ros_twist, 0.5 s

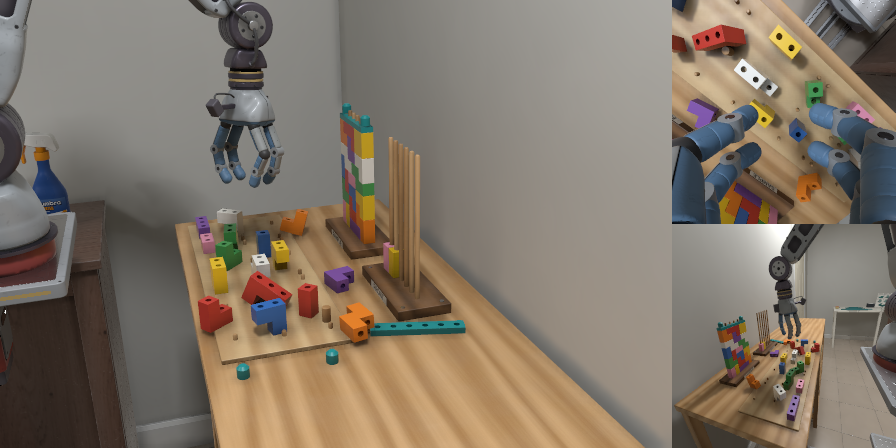R 671 4 1026, -8 -8 -99, -67 74 -1, 41, tips 18 -29 147, 18 29 147, -18 29 147, -18 -29 147. Camera 498 -1220 1386, 24 91 -35, 96 -27 -4

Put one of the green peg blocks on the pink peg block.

twist: {linear: {x: -0.095, y: 0.031, z: -0.138}, angular: {x: 0.01, y: 0.02, z: 0.07}}
gripper: {position: 0.042}
thumb: {thumb_x: 0.000, thumb_y: 0.000, thumb_z: 0.000}
index: {index_x: 0.000, index_y: 0.000, index_z: 0.000}
middle: {middle_x: 0.000, middle_y: 0.000, middle_z: 0.000}
ring: {ring_x: 0.000, ring_y: 0.000, ring_z: 0.000}
